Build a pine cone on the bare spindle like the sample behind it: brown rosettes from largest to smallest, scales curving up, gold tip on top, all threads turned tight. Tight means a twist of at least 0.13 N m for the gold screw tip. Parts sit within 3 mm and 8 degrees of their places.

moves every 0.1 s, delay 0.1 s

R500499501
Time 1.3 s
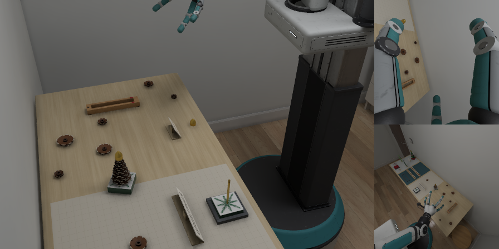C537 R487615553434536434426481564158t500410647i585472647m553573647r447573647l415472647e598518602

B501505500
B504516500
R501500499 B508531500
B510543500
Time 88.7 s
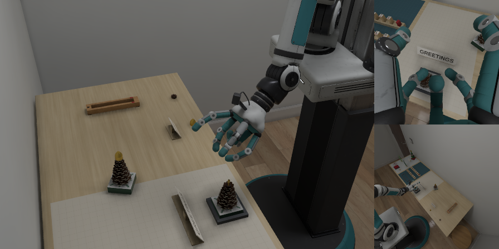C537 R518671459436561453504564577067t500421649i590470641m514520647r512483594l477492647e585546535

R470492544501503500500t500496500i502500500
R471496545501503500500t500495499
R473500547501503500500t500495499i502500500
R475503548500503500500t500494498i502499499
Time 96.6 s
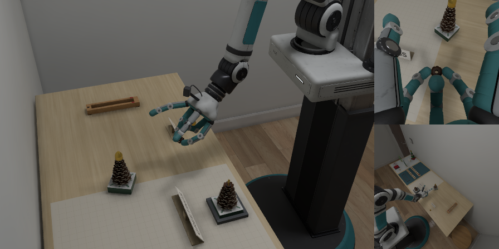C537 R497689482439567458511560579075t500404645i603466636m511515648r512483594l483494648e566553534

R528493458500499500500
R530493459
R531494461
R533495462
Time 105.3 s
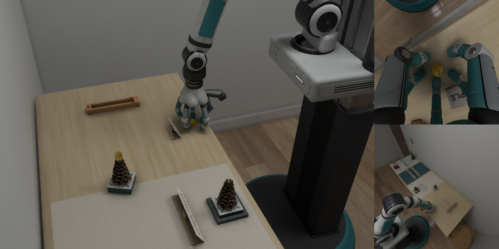C537 R505717545500600500407500464045t500469647i538487647m518525647r482524646l471491647e546561553

Ri495502500
Rt500505500m497495500r503496500l505502500
Rt500505500i495501500m497495500r503496500l505502500
Rt500505500i495501500m497495500r503496500l505501500
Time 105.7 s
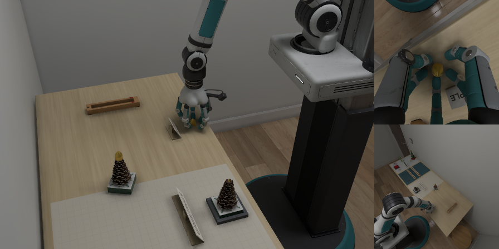C537 R505717545500600500407500464033t500476647i533489647m514520647r485520647l477493647e546561553

Rt500505500i495502500m497495500r503496500l505501500
Rt500505500i495502500m496495500r503496500l505502500
Rt500505500i495502500m496495500r503496500l505502500
Rt500505500i495502500m496495500r503496500l506502500
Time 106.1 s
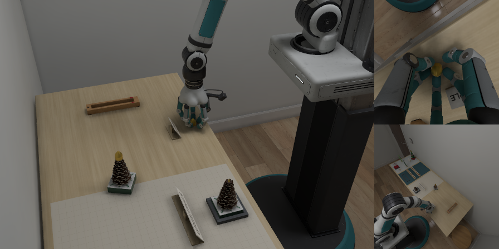C537 R505717545500600500407500464021t500482647i527491647m511514647r488516647l482494647e546561553

Rt500505500i495502500m499499499r503496500l501500499
Rt500500499i495502500r500500499
Ri495501500r500500499
Rt500499499i495501500
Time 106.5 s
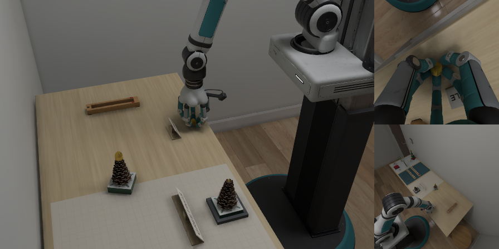C537 R505717545500600500407500464020t500483647i522493647m511514647r489516647l482494647e546561553

Ri495502500
Ri495502500
Ri494502500
Ri494502500
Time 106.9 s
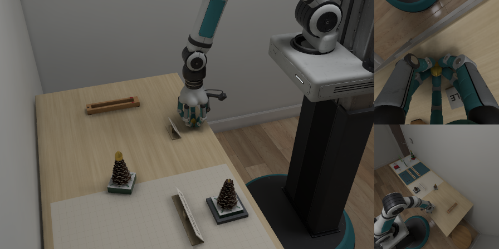C537 R505717545500600500407500464021t500482647i516495647m511514647r489516647l482494647e546561553

Ri494502500
Rt500503499i495501497m497496498r503496498l504502498
Rt500507497i490503493m493491495r507491495l510503495
Rt500510494i485505489m490487491r510487491l516505491
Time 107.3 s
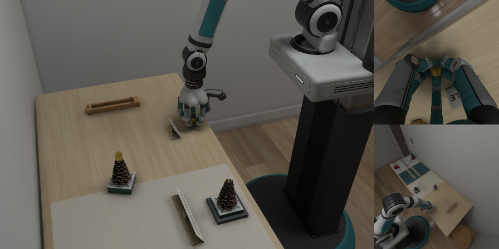C537 R505717545500600500407500464018t500484646i514495647m510513646r489515647l482494646e546561553

R500497500
R499487494500497501500t500509495
R497476486500492500500i487505492m492489492r509488492
R496471473500480500500
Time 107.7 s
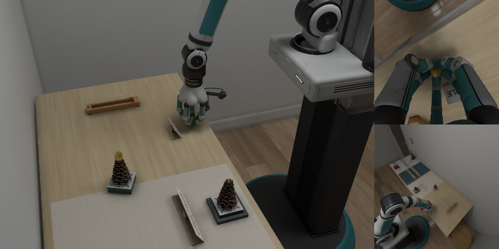C537 R504712542500600500409500458016t500484645i513495646m509512646r490514646l483495646e549558552

R493471461500467500500
R494474456500459500500
R496478457500456500500
R499482459500455499500
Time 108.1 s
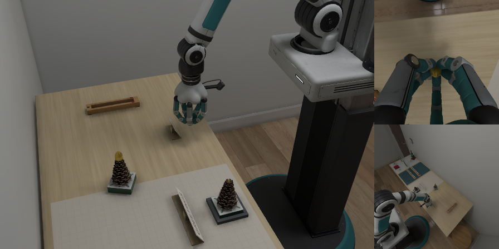C537 R502701523500600501447500415016t500484645i513495646m509512646r490514646l483495646e557555545

R500485460499455499500
R502486462499455500500
R503487463499455500500i488505493
R505488464499455500500
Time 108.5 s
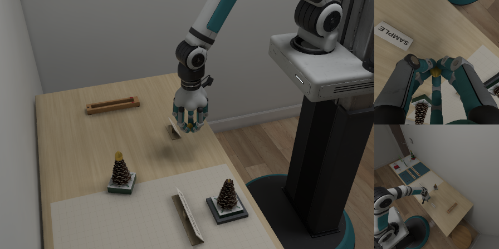C537 R502695505500600500514500401016t500484645i513495646m509512646r490514646l483495646e560555539

R506489464500455500500
R508489464500455500500
R510489464499455500500
R511490465499455500500
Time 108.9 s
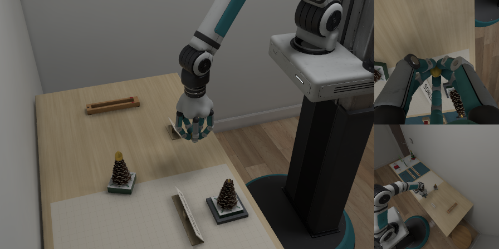C537 R505690489500600500574500433016t500484645i513495646m509512646r490514646l483495646e563555533

R512490465500455500500
R514491463500455500500
R516491462499455499500
R518490461499455499500
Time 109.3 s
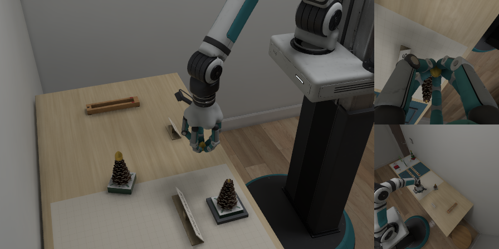C537 R511686472500600500600500496016t500484645i513495646m509512646r490514646l483495646e566557527

R521490460499455500500i489506493r508487491l515504491
R525491458500457500500
R526491458500461500500
R523494466499471500500
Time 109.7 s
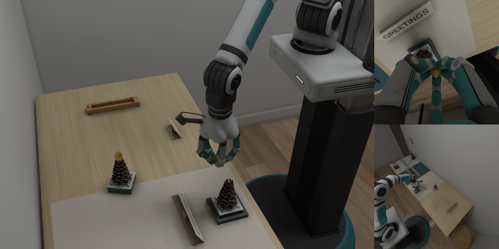C537 R521683453500600501582500558016t500484645i513496646m509512646r490514646l484494646e570559519

R518497476499483500500
R510498489499492500500
R503498498
hold
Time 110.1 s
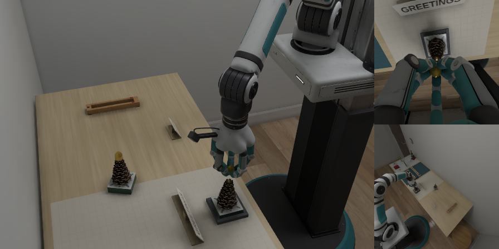C537 R526682446500600500571500571016t500484645i513496646m509512646r490514646l484494646e572560516

hold
R500507501i489505494m492488492r508488492
R499513502
R499513502
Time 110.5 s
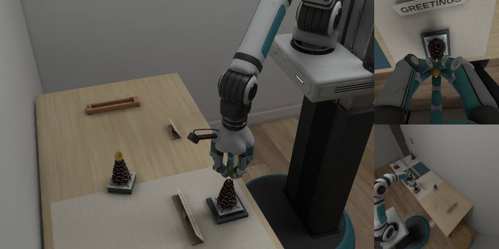C537 R526685446500600500571500570016t500484646i513495646m509512646r490514646l484494646e571562515

R499508502
R500506501
R501505501
R501504501
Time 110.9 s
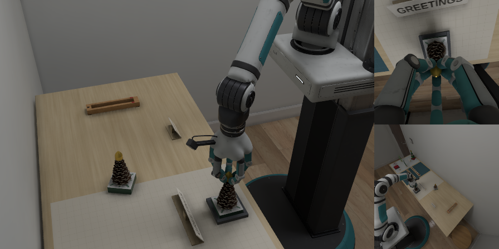C537 R525689446500600500571500570016t500484646i513495647m509512646r490514646l484494646e570563514

R501503502
R501502502
hold
hold
R501501502
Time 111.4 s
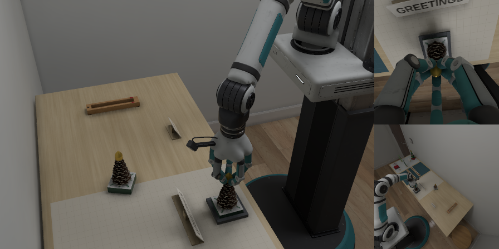C537 R525689446500600500571500570016t500484646i513495646m509512646r490514645l484494645e570563513

R500500502
R500500501
hold
R501500500
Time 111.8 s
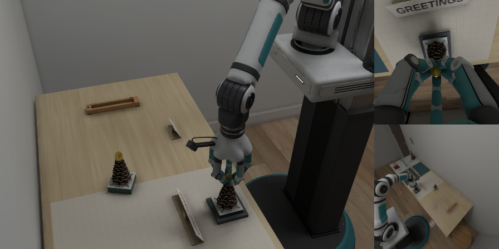C537 R525689446500600500571500570016t500484646i513495647m509512646r490514645l484494645e570564513

hold
R502500501
hold
R503500502
R503500503
